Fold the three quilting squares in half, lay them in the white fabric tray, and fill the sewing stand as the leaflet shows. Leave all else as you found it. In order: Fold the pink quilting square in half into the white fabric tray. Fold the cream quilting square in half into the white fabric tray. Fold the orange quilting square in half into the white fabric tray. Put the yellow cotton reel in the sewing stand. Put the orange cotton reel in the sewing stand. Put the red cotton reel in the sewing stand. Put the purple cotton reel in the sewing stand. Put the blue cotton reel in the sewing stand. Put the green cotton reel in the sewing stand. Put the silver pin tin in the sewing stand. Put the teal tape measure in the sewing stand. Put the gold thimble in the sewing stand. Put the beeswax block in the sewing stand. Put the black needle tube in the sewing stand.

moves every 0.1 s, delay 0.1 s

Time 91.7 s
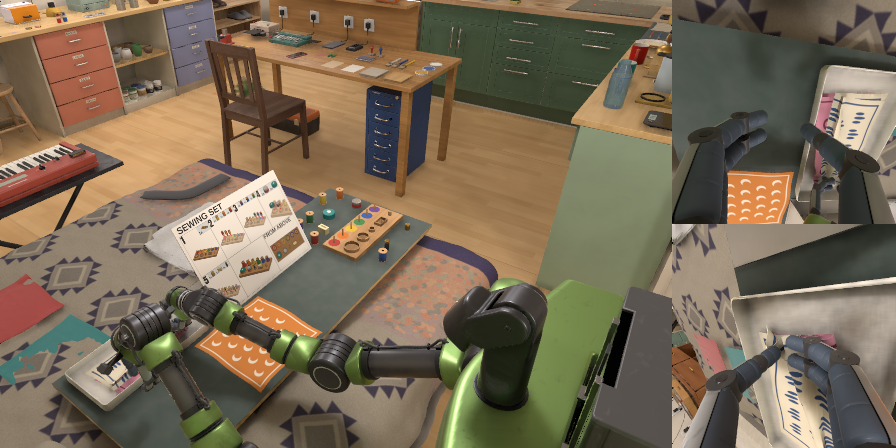C534 R382752502454583532567556451006t500488646i512511646m488511647e501724438 L385734438492600506417491555036t500527646i512474646m488474647e458726371

R511497493497500496500
R511497493497500495500
R511497492497500495500
R510497492496500495500
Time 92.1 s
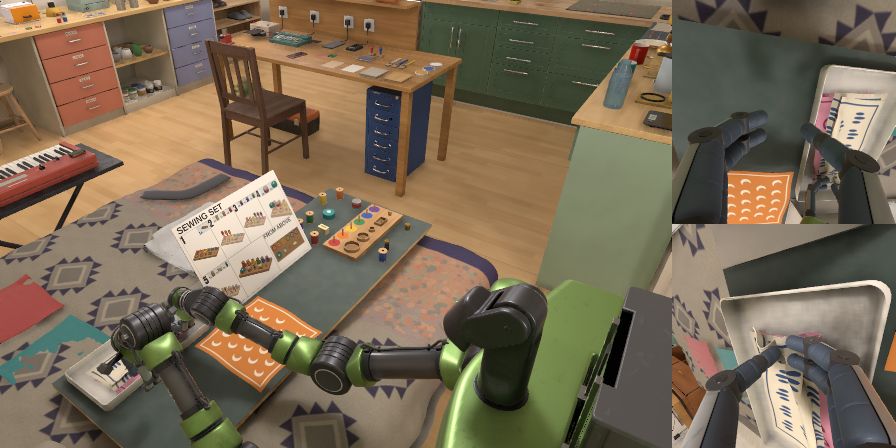C534 R385752499458586529570551450005t500488646i512511646m488510647e502725437 L385734438492600506417491555036t500527646i512474646m488474647e458726371

R510497492496500495500
R509497493496500495500
R509496493496500494500
R508495494496500494500
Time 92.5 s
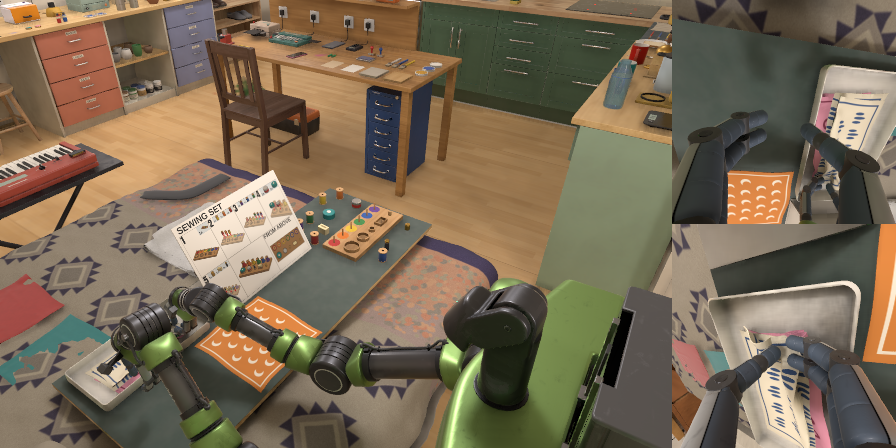C534 R387752497463590525573544448005t500488646i512511646m488510647e501725437 L385734438492600506417491555036t500527646i512474646m488474647e458726371

R507494495497500495500
R506494496497500496500
R505492497
R504489498499500499500
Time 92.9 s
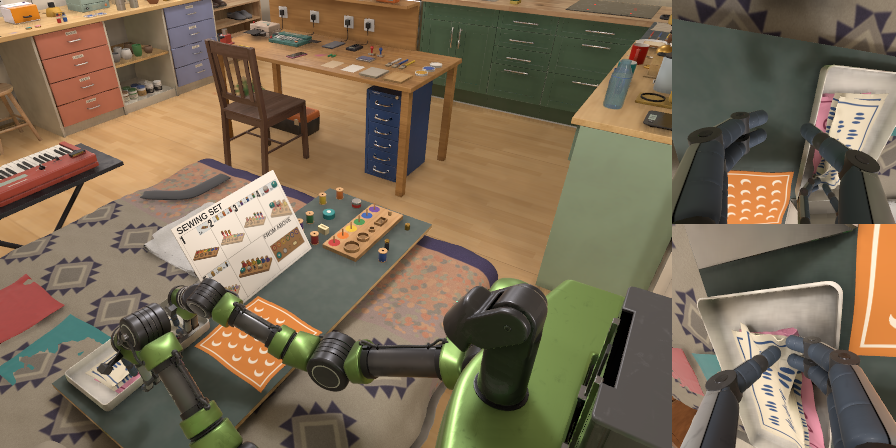C534 R389752496469593521575537446005t500488646i512511646m488510647e500722438 L385734438492600506417491555036t500527646i512474646m488474647e458726371

R504486498500500499500
R504482497
R504480497500500500500
R504479497499500500500
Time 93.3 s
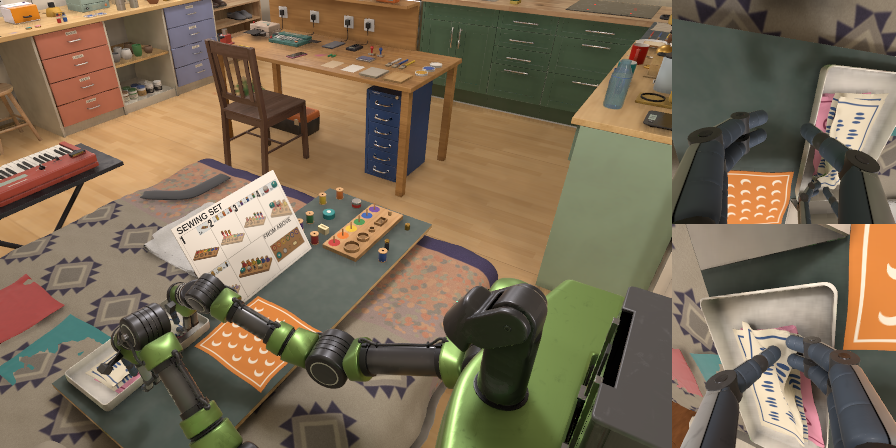C534 R390749495471594520576535446005t500488646i512511646m488510647e499721438 L385734438492600506417491555036t500527646i512474646m488474647e458726371

R503482498
R503485498
R503491498500500500500
hold
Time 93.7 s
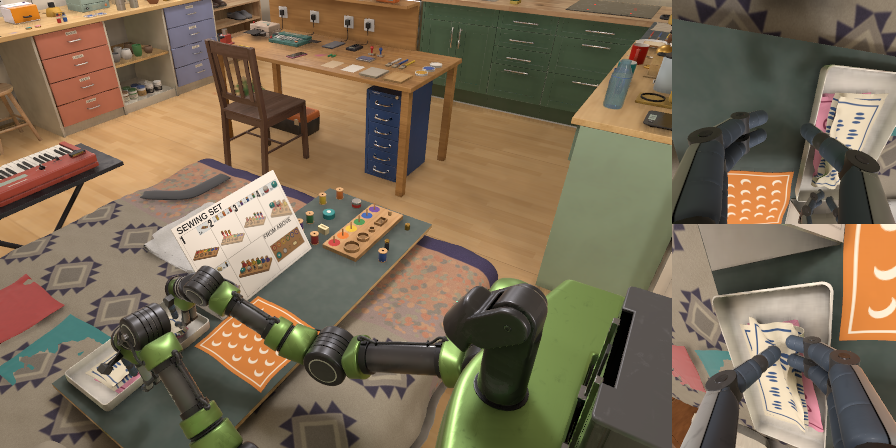C534 R390743495472594519576534445005t500488646i512511646m488510647e499719438 L385734438492600506417491555036t500527646i512474646m488474647e458726371

hold
hold
R506498497500500499500t500496500i500504500m500504500 L502500499
R509496494499500498500t500488500i500512500m500513500 L504500498
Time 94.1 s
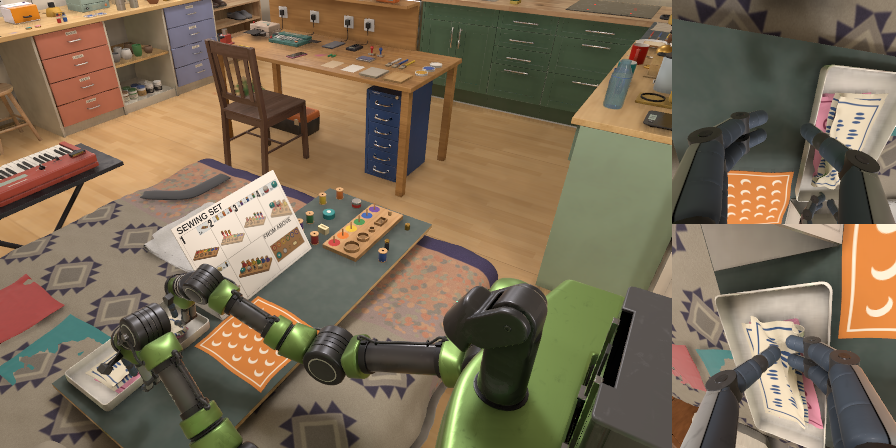C534 R390742495472594519577534445006t500488646i512511646m488511647e498718438 L385734438492600506417491555036t500527646i512474646m488474647e458726371

R514494491498500497500t500486500i500515500m500515500 L506501497499500499500
R517492488497500496500 L508502495
R522490485497500495500 L510503494
R525489482496500493500 L511503493499500499500
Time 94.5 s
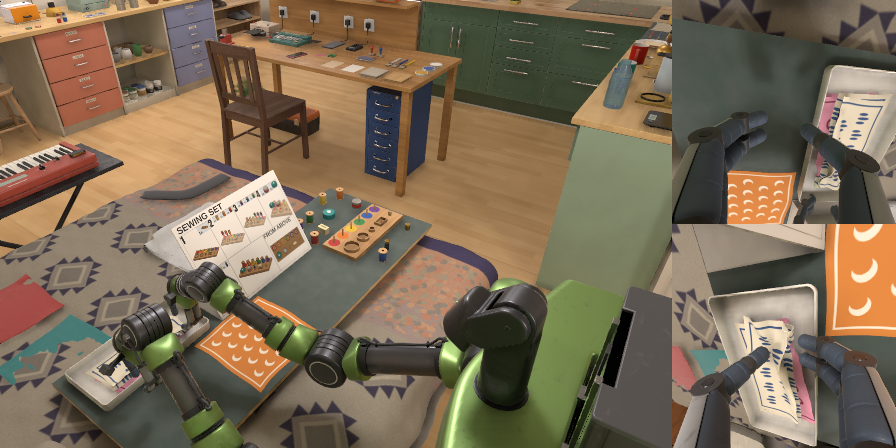C534 R394740492475595517578530445033t500474646i512525647m488525647e499720438 L387734437493600505417492556036t500527646i512474646m488474647e458727371

R528490480496500493500 L512503493499499498500
R529493479495500493500 L512503493
R530495479495500493500 L513504493499499498500
R530498480495500493500 L513504493499500498500
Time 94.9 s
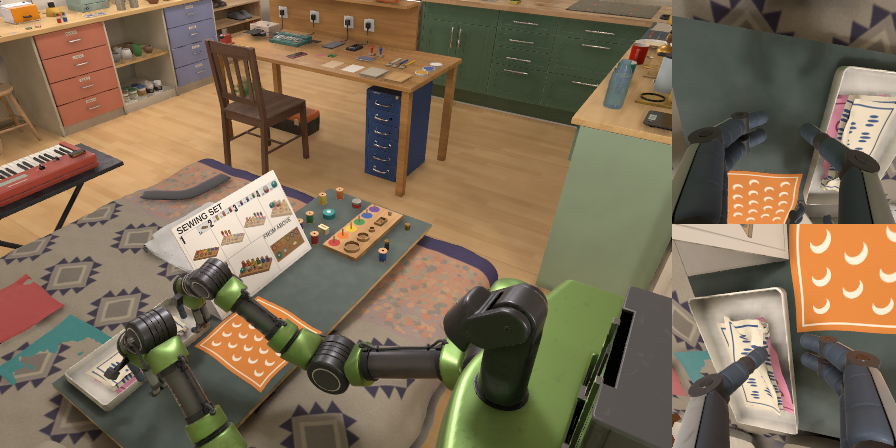C534 R402737486482598513579522443036t500473646i512526647m488526647e500724436 L390735435495600504417494555036t500527646i512474646m488474647e459729371

R531499480496500493500 L513503493498500498500
R531500480496501493500 L513503493
R531501479496501493500 L513503493
R531501479496500493500 L512504493499500498500
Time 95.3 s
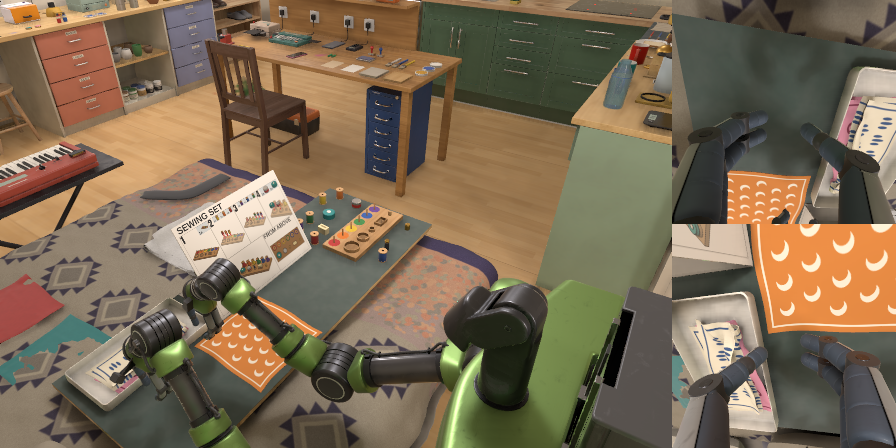C534 R412737479489599508581513442036t500473646i512526647m488526647e502729435 L394736433497600502416496555036t500527646i512474646m488474647e461731370

R531502479496500494500 L512504493499500498500
R530502479496500494500 L512504493
R528502481496500495500 L511503494499500499500
R524502483497500495500 L510503494499500499500
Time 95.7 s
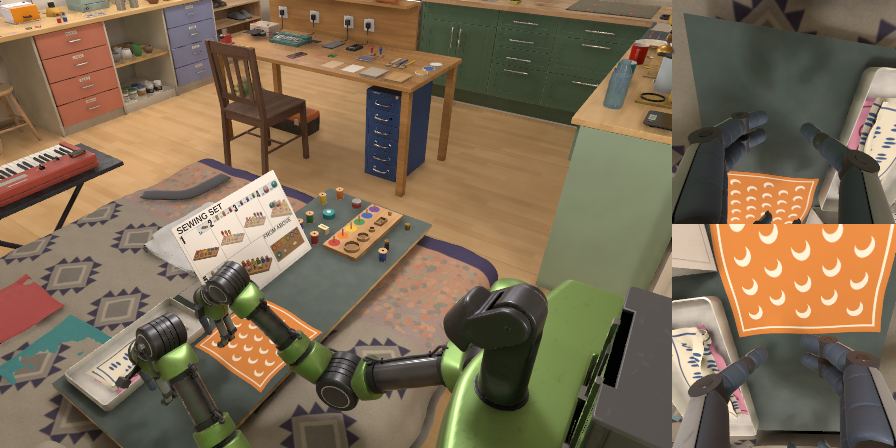C534 R422738472496600503581506442036t500473646i512526647m488526647e505733433 L398738431498600501416498555036t500527646i512474646m488474647e462734369

R520502487498500496500 L508502495499499499500
R515502490498500497500 L506501497499499499500
R509501494 L504501498
R505501496
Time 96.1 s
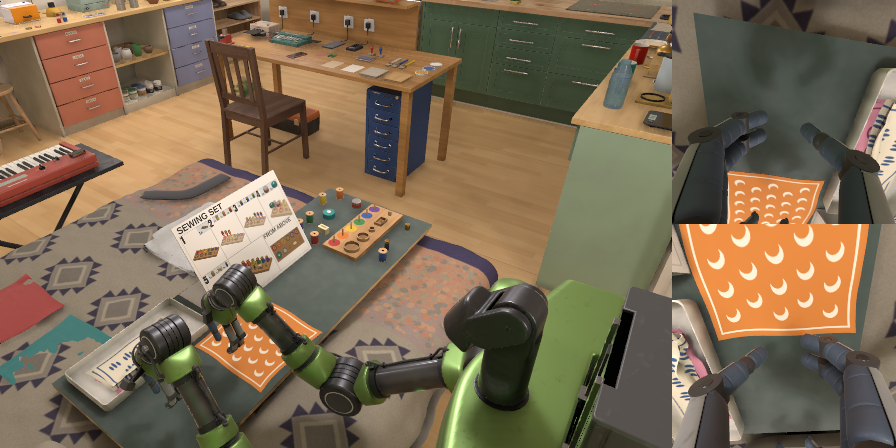C534 R428738468500600501581501442036t500473646i512526647m488526647e507737431 L400738429500600500416500554036t500527646i512474646m488474647e463736369

hold
hold
hold
B500499500
B500492500
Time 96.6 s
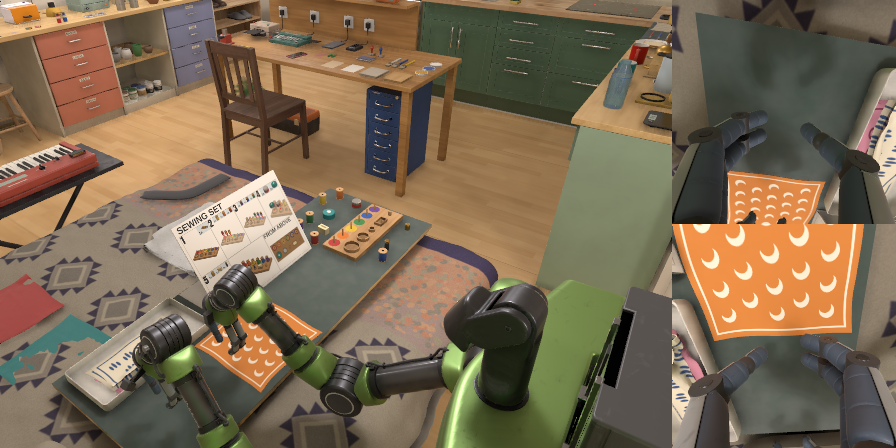C534 R428738468500600500581500442036t500473646i512526647m488526647e507737431 L400738429500600500416500554036t500527646i512474646m488474647e463736369

B500480500
B499465500
B499452499
B499443499
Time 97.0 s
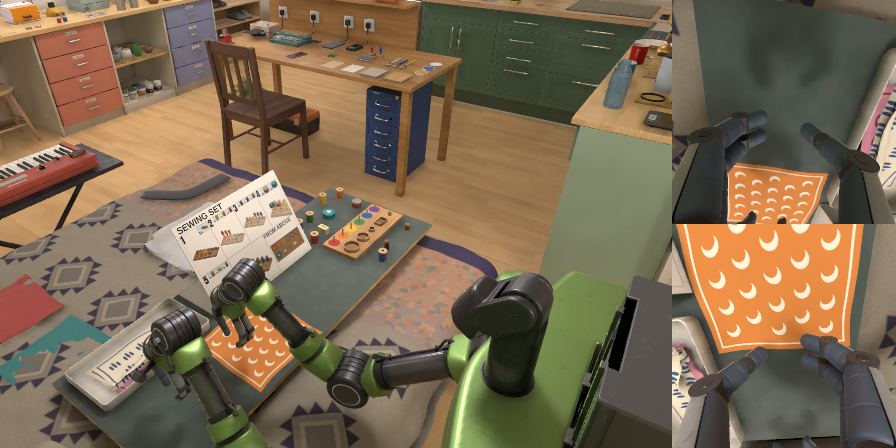C534 R434738475501600500581500442036t500473646i512526647m488526647e511737437 L406739437500600500416500554036t500527646i512474646m488474647e468736375

B500439500
B499439500
B499443500
B499450499
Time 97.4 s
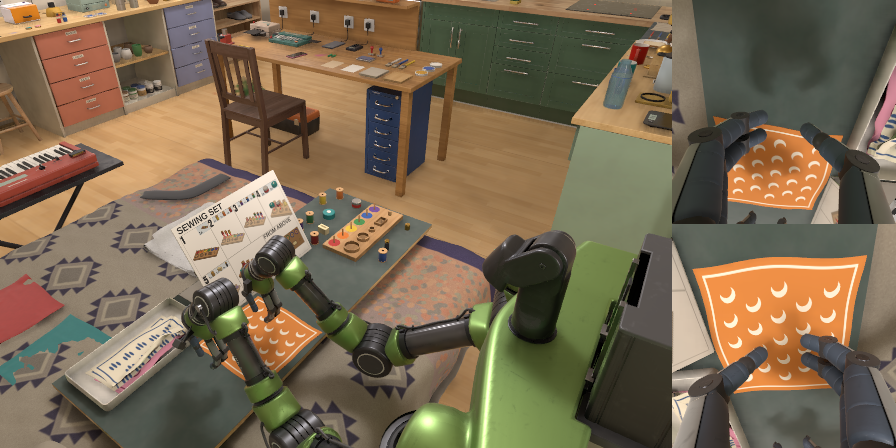C534 R449738497500600500581500441036t500473646i512526647m488526647e526737458 L421738459500600500416500554036t500527646i512474646m488474647e482736396

B500460499
R500500498 B500473499
B500487500
hold
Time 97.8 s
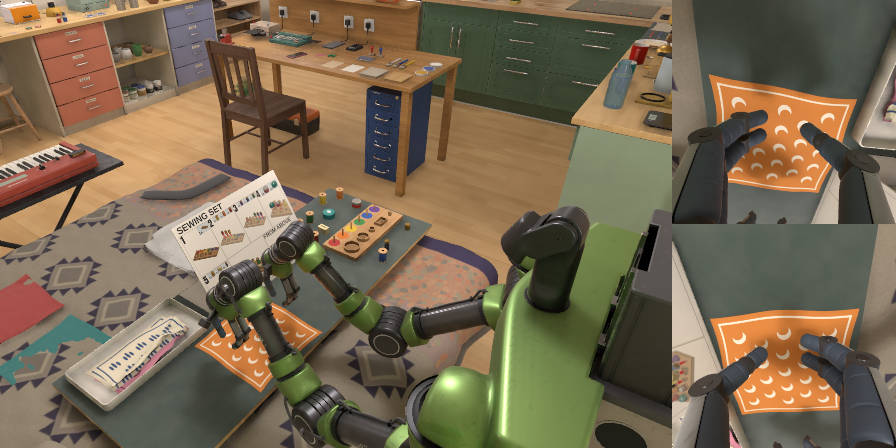C534 R459738511500600500581500441036t500473646i512526647m488526647e536737472 L430738472500600500416500554036t500527646i512474646m488474647e493736410

hold
hold
hold
hold
